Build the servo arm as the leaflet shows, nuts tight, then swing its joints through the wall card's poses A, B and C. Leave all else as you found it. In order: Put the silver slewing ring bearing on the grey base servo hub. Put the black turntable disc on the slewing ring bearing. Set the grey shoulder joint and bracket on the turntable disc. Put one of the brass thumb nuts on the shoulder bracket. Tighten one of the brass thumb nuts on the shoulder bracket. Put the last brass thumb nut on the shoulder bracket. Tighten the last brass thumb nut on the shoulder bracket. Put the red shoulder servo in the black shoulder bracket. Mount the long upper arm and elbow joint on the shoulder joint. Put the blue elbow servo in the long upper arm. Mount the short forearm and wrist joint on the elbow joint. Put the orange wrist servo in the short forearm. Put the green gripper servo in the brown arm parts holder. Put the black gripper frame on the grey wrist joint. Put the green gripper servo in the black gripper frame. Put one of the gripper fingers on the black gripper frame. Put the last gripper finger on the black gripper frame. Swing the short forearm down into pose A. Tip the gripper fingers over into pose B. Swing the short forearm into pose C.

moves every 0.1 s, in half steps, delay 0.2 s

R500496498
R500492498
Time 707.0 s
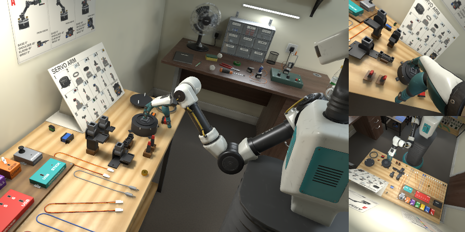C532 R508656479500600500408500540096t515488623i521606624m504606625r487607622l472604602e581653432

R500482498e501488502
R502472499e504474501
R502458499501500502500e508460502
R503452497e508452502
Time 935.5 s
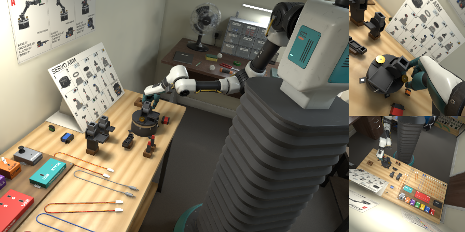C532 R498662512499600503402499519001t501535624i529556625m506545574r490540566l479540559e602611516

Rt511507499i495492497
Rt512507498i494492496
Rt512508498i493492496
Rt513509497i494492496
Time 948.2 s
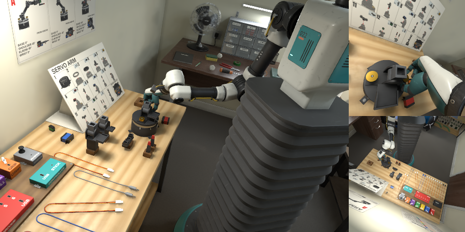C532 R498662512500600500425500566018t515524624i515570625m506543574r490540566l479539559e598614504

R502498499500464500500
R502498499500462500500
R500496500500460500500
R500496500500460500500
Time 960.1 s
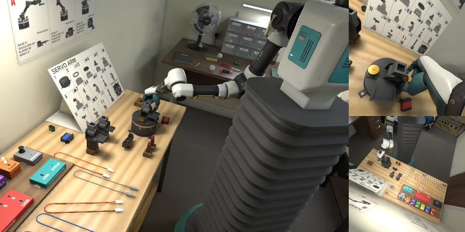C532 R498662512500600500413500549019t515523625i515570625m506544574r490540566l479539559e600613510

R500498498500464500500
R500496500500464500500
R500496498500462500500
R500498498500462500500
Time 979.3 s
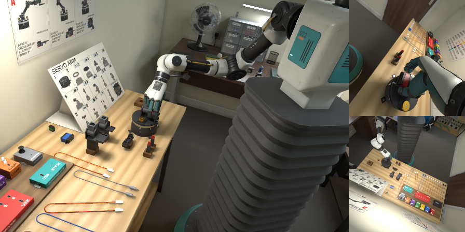C532 R505655494499600499470499405059t515508625i524582626m506582626r490541560l478540554e588602531

Rt500502500r500500502l501500504
Rr500500502
Rr500500502
Rr500500502l500500501
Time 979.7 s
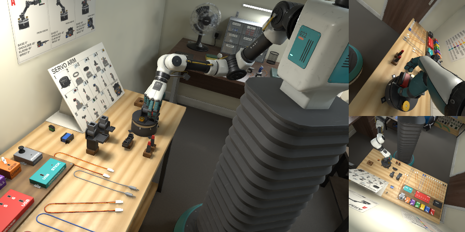C532 R505655494499600499470499405058t515510625i524583625m506583626r490541563l479539559e588602531

Rr500500502
hold
R500492498
R500476498
R499460498500504500500
R491452494498512500500
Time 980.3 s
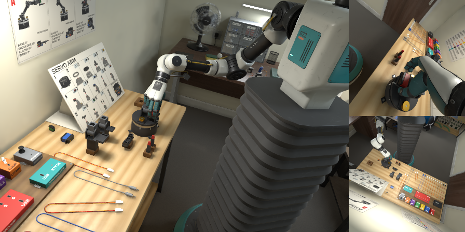C532 R505654494499600499470499405058t515510625i524583625m506583626r490541566l479539560e588601532

R482452488495520497500
R466460478493528496500
R456472469493534496500
R449482463493538494500
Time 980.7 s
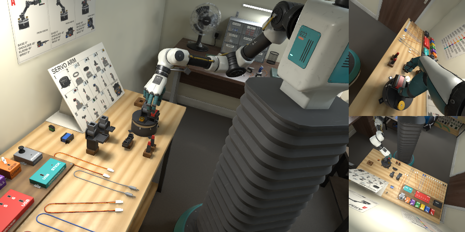C532 R501645492501600496458497409058t515510625i524583625m506583626r490541566l479539560e586600533

R446484460493538494500
R444488458491538496500
R444490458491540496500
R446490458493540496500
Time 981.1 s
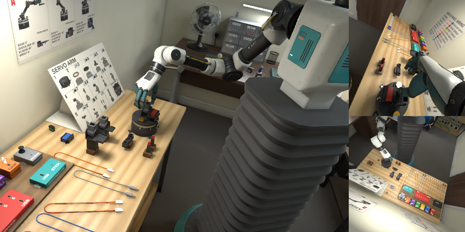C532 R490642485503599490435494424058t515510625i524583625m506583626r490541566l479539560e581604522

R447490456493540496500
R449490455493540496500
R447490454493540496500
R447488454493540496500
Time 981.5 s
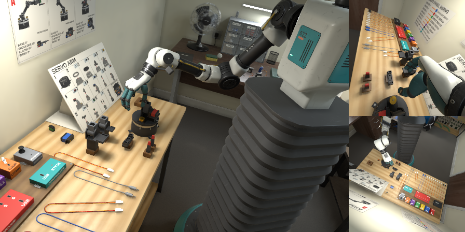C532 R481641477503599484419493442058t515510625i524583625m506583626r490541566l479539560e575607508

R449486455493540496500i500499501m500499500
R451484453493540496500
R451484453493540496500
R453482456491540496500
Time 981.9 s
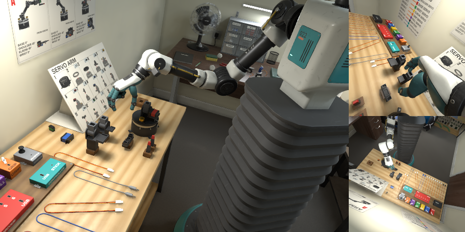C532 R469639468501597478406493468057t515510625i524583625m506583626r490541566l479539560e569606493

R451482455491540496500
R451482455493540496500
R451486455493538496500
R456492461493536496500
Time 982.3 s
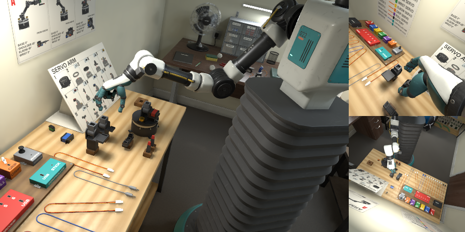C532 R459636459497596471400496495057t515511625i524582626m506582626r490541566l479539560e562601481

R461500466495532497500
R471514475495528497500
R482528481496522499500
R494540492498514500500
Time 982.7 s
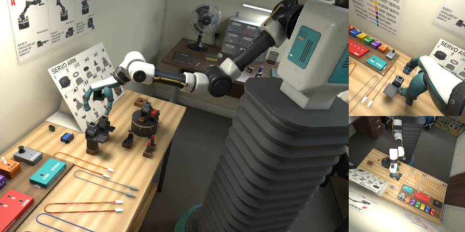C532 R448636451493594467402500522057t515511625i524582626m506582626r490541566l479539560e556595472

R501538496
R502522500
hold
hold
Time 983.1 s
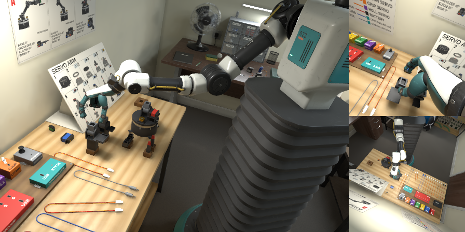C532 R447644450491594467404501528057t515511625i524582626m506582626r490541566l479539560e555594471

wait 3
R504496499
R505496497
hold
hold
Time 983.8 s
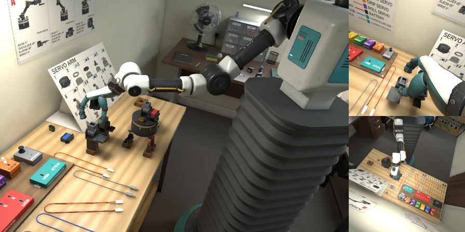C532 R447644451491594467404500528057t515511625i524582626m506582626r490541566l479539560e555594471

hold
R502510500
R502526500500498502500
R504536501
